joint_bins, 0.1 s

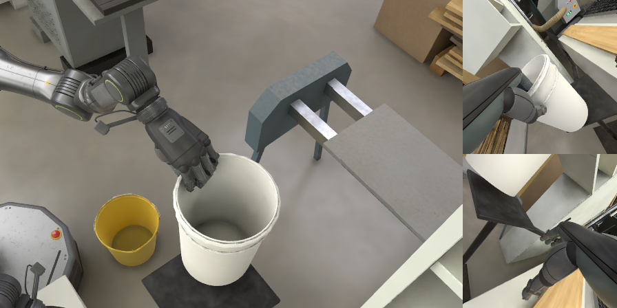R joints 43 46 122 29 -105 24, 679 -408 1068, 33 -18 -93, 94 -2 34, 114, tips 18 -13 147, 25 124 148, 5 125 149, -15 125 145, -33 123 122. L joints 101 3 48 25 -88 -4, 820 -109 1297, 26 -5 -96, -75 62 -24, 0, tips 18 -46 147, 24 -61 149, 5 -61 149, -15 -63 144, -32 -72 130. Torso joints 635. Camera 916 -605 2131, -2 57 -82, 99 12 6

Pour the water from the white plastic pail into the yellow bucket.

128 128 128 128 128 128 255 128 128 128 128 128 128 128 128 128 128 128 128 128 128 128 129 125 127 126 129 124 1 128 128 128 128 128 128 128 128 128 128 128 128 128 128 128 128
